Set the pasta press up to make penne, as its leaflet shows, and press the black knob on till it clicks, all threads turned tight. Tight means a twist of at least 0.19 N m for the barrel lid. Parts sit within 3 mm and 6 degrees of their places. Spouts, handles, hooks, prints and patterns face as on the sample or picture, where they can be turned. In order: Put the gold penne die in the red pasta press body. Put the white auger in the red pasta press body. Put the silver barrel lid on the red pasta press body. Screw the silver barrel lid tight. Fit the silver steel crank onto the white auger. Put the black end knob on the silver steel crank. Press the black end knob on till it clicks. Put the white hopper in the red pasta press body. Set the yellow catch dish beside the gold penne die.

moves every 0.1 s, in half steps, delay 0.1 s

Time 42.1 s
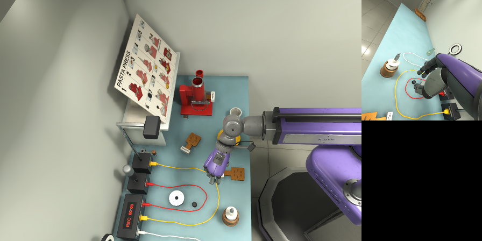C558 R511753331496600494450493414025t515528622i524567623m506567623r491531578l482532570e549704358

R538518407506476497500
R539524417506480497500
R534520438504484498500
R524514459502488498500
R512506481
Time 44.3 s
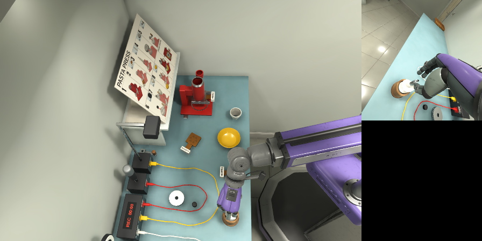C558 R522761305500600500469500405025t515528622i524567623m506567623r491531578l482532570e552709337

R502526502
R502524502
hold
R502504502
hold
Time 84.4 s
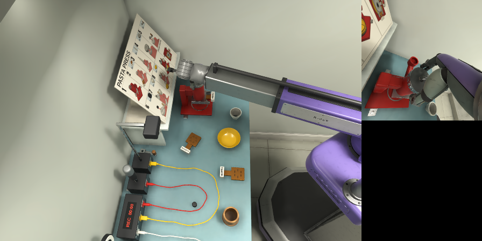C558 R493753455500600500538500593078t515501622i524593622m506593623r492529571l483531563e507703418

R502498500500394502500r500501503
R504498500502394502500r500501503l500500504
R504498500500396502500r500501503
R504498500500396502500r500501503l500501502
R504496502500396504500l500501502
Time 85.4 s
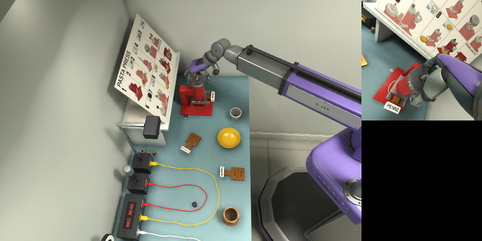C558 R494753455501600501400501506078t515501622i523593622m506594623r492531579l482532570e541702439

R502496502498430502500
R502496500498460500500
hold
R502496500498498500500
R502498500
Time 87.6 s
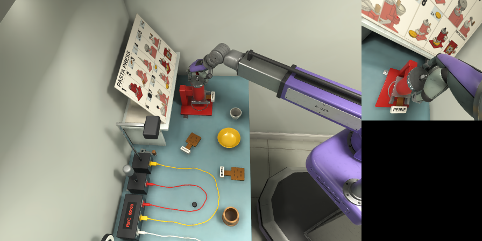C558 R494754455501600499410501544062t514510622i524587623m506586623r492530572l483531563e540703430

R502498498502606500500r500499496
R502498498502608500500r500499496
R500498500502608498500r500500496l500500498
R500498500502608498500
R502498500502608498500
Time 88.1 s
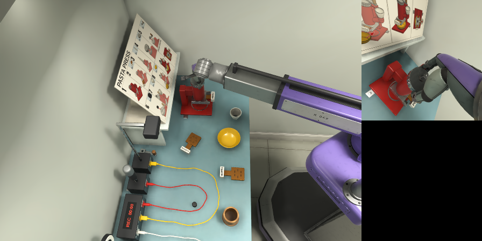C558 R493754455499600499494501600062t513509622i524587623m506585623r492528567l484531558e522703416

R502498500500604498500t507522497r500500497
R502498500500590498500t511522497
R500498500500572498500t519522497
R498496500500544498500t524521497i497493500
hold
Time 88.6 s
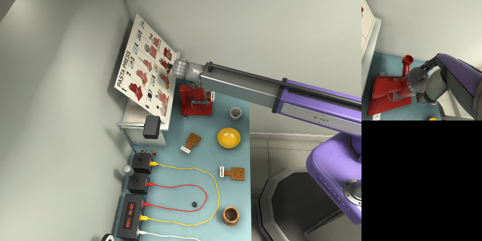C558 R494754455500600501569500572058t501511620i525585623m506583623r492528565l483531556e501703421

hold
R498498504t520520497i496490500
Rt515515499i498492501m499491499
R497496506500496502500t505505500i500497500m500497500r500500499
R499496506500490502500t499500500i501500500m500501500r500500501
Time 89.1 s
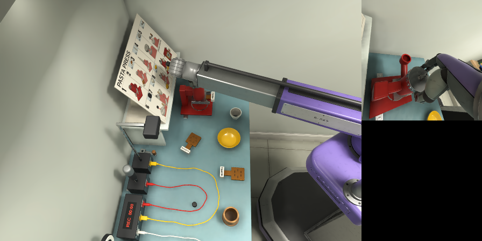C558 R494754454501600500574499568060t507511621i523587623m506584623r492528565l483531556e499703422

R498496504500492500500t500499500i501500500r499500500
Ri501501500m501501500r500500499
Rt501500500m501501500r500500499
Rt501498500i500503500m501503500
Rt504493500i500506499m500507500r500500503l500500502
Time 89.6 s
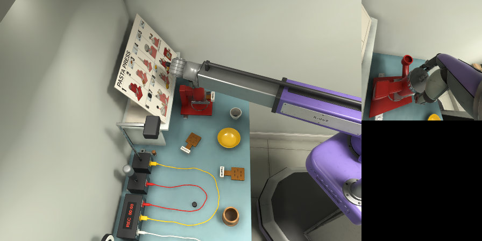C558 R493753455500600500570500571065t505508621i524589623m506587623r492528565l484531556e500703422

Rt508490500i500507499m500508500r500500505l499500508
Rt508493500r499502508l499500507
R502492500500496500500t505498501i500501500m500502500r499502506l499501509
R502486500500492500500t503501500r499501503
R504470500500486500500r500501503l500501505
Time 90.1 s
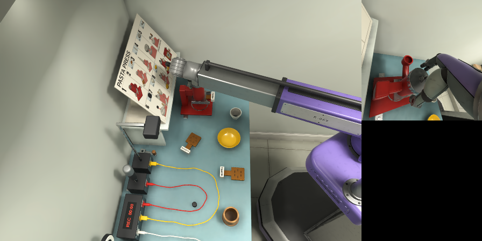C558 R493752455500600500569500573081t514499622i524595622m506595623r492530574l482531565e500702422

R504456498500480500500r500501503
R504454498500480502500r500501503
R502460500500484502500l500501502
R502474500500490500500l500501502
R502488500
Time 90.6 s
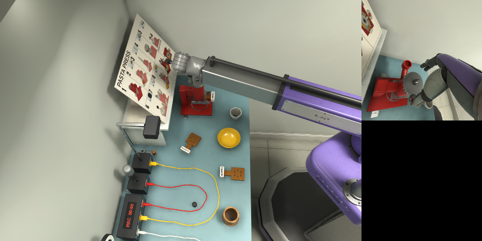C558 R493743455500600500557500582080t515500622i524595622m506595623r492531578l482532569e504695420

hold
hold
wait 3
R507484491502496500500t500503501i499497501m500497500
R512470481502492498500t500507500i499493501m500493500
R516458460502482496500t500510500i500490501m500490500
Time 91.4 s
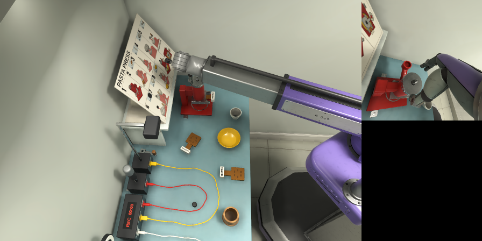C558 R493742455500600500556500583080t515500622i524595622m506595623r491531578l482532570e504693419

R516458442503474494500t500510500i500489501m500489500
R510472424505468493500t500508500i500489500m500489500
R501496417505464493500t500506500i500489500m500489500
R493520412503464494500t500505500i500491500m500489500
R488534411505464493500t500506500i500496500m500495500
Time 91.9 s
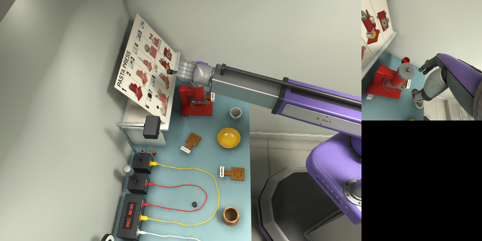C558 R496735439505600505534494594049t515514622i524578623m506578623r491531578l482532570e511688401

R484546411506464495500t500507500i500495500m500495500
R483554413506464495500t500508500i500497500
R481560414506466495500t500499499i500496499m500497499r500500499
R477562414504466498500t501507498i499494499m500494498r500499497l501500498
R475562418504466498500t500502500i501500500m501500500r500500499l500500501
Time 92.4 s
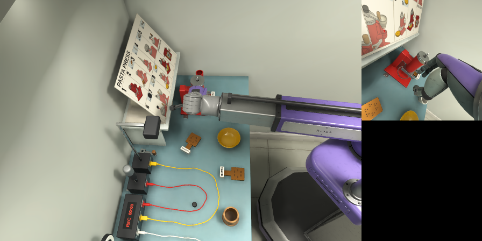C558 R492746418508599512504488599033t515523622i524570623m506570623r491531578l482532570e515701377

R473564418506466497500t500504500i500501500m500499500l500500501
R467566421506466497500t501510498i500496500m500496499r500500497l501500498
R463564421506464499500t500499500i500502500m500501500r500500501l501501501
R458562426506464499500t500498501m500503501r500500501
R452558431508462499500i500504500
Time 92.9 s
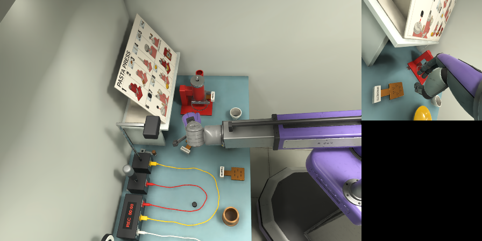C558 R482765395506598521470482594021t516530620i524566623m506566622r492531576l482532569e517717358

R443554442508464499500l500500501
R432552451506462501500
R421546462506464501500
R417540473506466503500
R420534485504472504500
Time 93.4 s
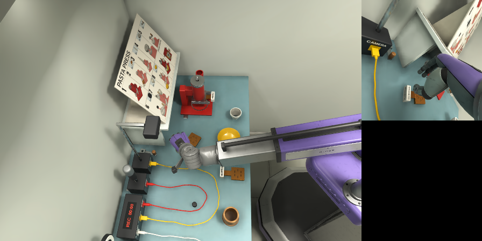C558 R465780380499596529441476577030t515525622i524570623m506570623r492531578l482532570e510732347

R427526496504480502500
R434520507502488502500
R439518513500492502500
R444516518500496502500
R446514520500498502500
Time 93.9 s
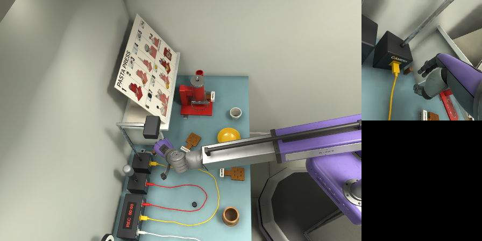C558 R446788379493595531429473565030t515525622i524570623m506570623r492531578l482532570e497740348

R454510519
R467506516
R483502510
hold
hold
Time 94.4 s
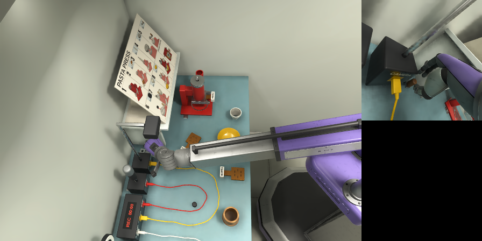C558 R435791383492595531428473564030t515525622i524570623m506570623r492531578l482532570e486743352

R502498500
hold
hold
hold
R500498500
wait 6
R502506502
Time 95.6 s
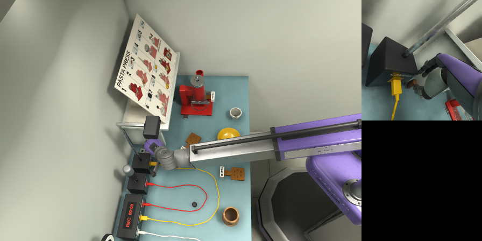C558 R435791383492595531428473564030t515525622i524570623m506570623r492531578l482532570e486744352

R502516502
R502522500
R502520500
R502518500
R502516502
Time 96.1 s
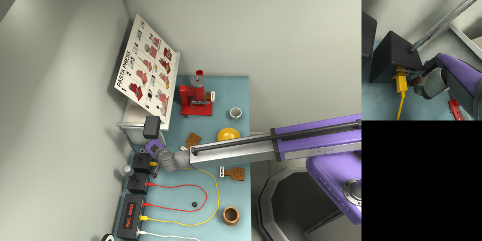C558 R435795383492595531428473564030t515525622i524570623m506570623r492531578l482532570e486747352

R502510500
hold
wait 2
R500498502t500504500i500499500m500496500
R500500502t500506500i500498500m500495500
Rm500495500
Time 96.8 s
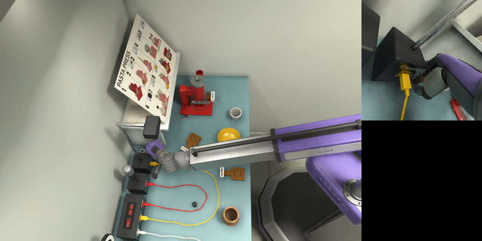C558 R435798383492595531428473564029t515526622i524570623m506569623r492531578l482532570e486750352

Rt500505500i500497500m500495500
Rt500504500m500495500
Rt500504500i500497500m500495500
Rt499500500i500497501
Rm500500499
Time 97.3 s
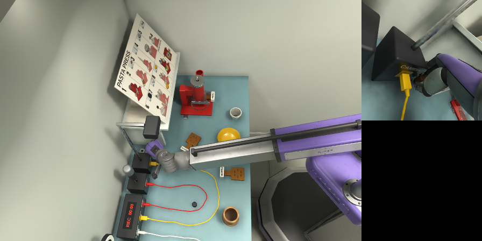C558 R435798383492595531428473564017t516532622i524566623m506562623r492531578l482532570e486750352

R502498500i500496500
Ri500494499
Ri500494499
Rt501505499i500498500m500499500
R502496500t502513496i499497499m500495498r500499497l501500498
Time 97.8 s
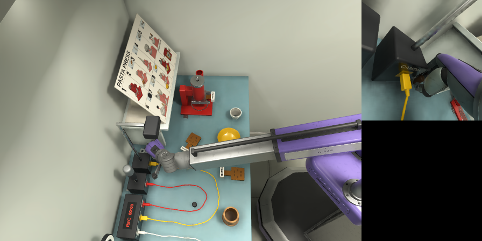C558 R435798383492595531428473564016t515531622i524561623m506562623r492531578l482532570e486750352

R504486500t503519493i499494499m500492497r500499496l502499496
R510476499t503519492i498491497m500491496r500499496
R528474497t502514495i499492498m499493497r500499496l502499496
R546480495t501513495r500499496l501499496
R558484494t502515494i498491498m499492497r500499496l501499496
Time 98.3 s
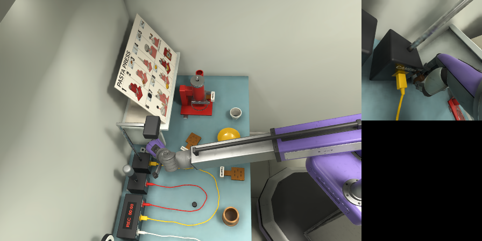C558 R436795383492595531428473564012t515535621i524561623m507561622r492530575l483531567e488747352

R564488493t502517493i498490497r500499496l501499496
R566488493t503519492i498489497m500491496r500499496l501500496
R566488495r500499496
R566488495500498500500r500499496
R564488499500492500500r500499496l500501498
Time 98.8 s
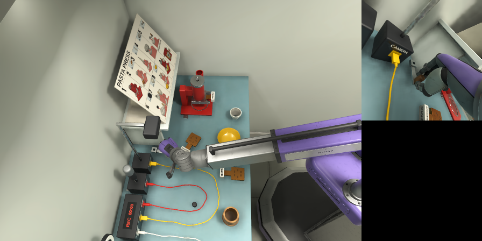C558 R453792381492595531428472564011t515535621i524561623m506560622r492529569l484530559e504744351

R561482505500482500500
R554478514500472500500
R545478521500464500500r500501498
R539480528500462500500
R542482536500462500500
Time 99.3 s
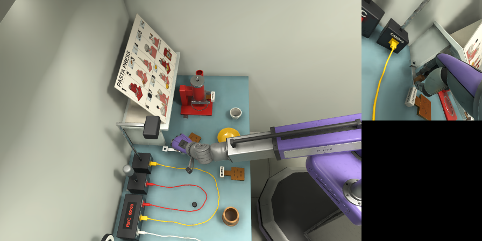C558 R467788383486595529417472549011t515535621i524561623m506560622r492528566l483531557e524740357

R547484545500462500500r499501497
R552488555500462500500
R555492562500464500500
R558494568500466500500
R558496568500468500500
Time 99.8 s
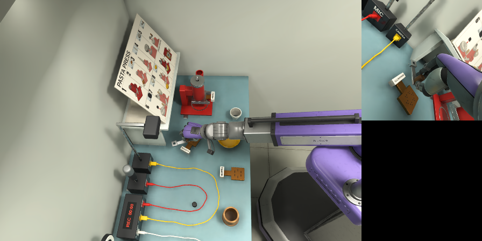C558 R480785395477595523405473518011t515535621i524561623m506560622r492529564l483531557e542736377

R560498570500468500500
R566502575500466500500
R568504573500462500500
R566508567500460502500
R563512560500460502500
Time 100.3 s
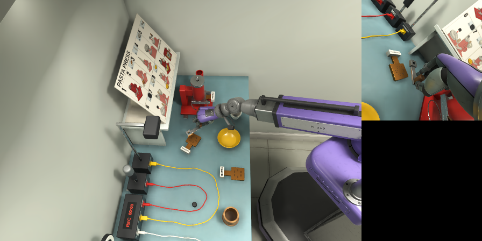C558 R496785414472595515404473489011t515535621i524561623m506560622r492529564l483531557e557736402

R560518552500462500500
R555520542500464498500
R539518528500472498500
R526514517500482498500i497488497
R513506507
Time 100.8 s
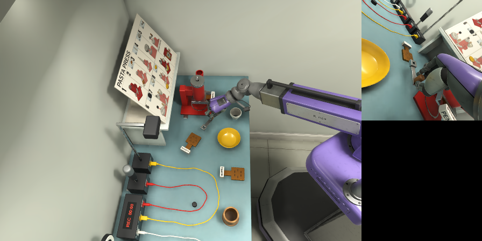C558 R510790426467594505413472459011t515535621i524561623m506560622r492529564l483531557e567741423

hold
hold
hold
hold
hold
R502512500500496500500
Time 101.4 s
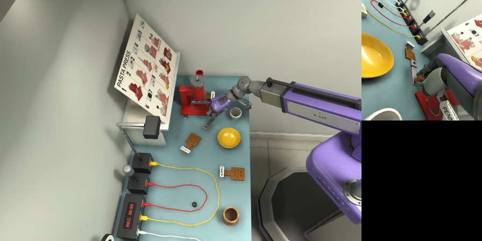C558 R511791427468595504414473457011t515534622i523560622m506560622r492529564l483531557e567741425

R502526500
R502530500
R502524500
R504514500
hold
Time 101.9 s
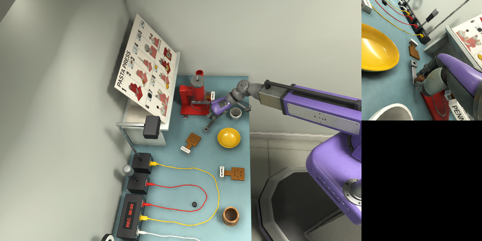C558 R511797427468595504415473455011t515534622i523560622m506560622r492529564l483531557e567746425

hold
hold
R500498500t501510497i499495499m500496499r500500499l500500501
Rt501500500i500501500m500499500r500499500l501500500
Rt500499500m500501500r499500500l501500500
Rr500500499l501500500
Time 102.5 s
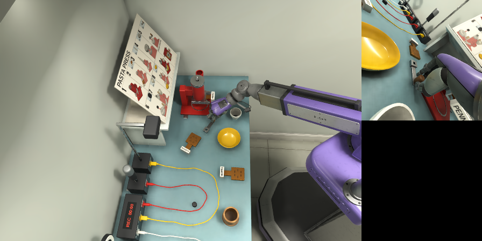C558 R511798427468595504415473455013t515533622i523561623m506560622r492529565l483531557e567747425

Rt500500499i500501500m500501499r500501500l500500501
Rt500500499m500501499l500500501
Rt500496499i500505500m500505500
Rt500492500i500508500m500510501r500501504l500500502
Rt500493500r500501506l500500505
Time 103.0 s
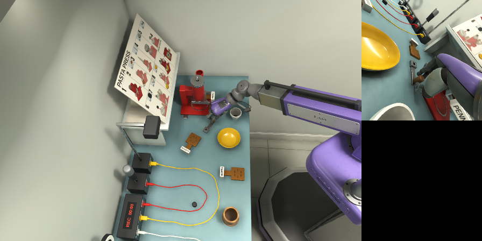C558 R511798427468595504415473455020t515530621i523565623m506564622r492529565l483531557e567747425

Rt500497501i500504500m500504501l500500510
R502494500r499501508l499501507
R502480500t500497500i500503500m501502500r499501503l500500504
R502468498500502500500i500503500r500501503l500501502
R501466492500512498500r500501503l500501502
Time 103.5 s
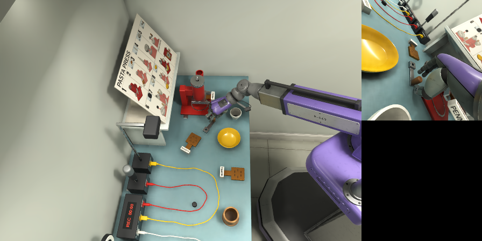C558 R511795427468595504415473455034t515523622i523572623m506572623r491531575l482531566e567746425

R500472486497526494500m500501500l500501502
R498482482497534492500l500501504
R498492482497536490500
R496498482497536490500
R494500483497536492500
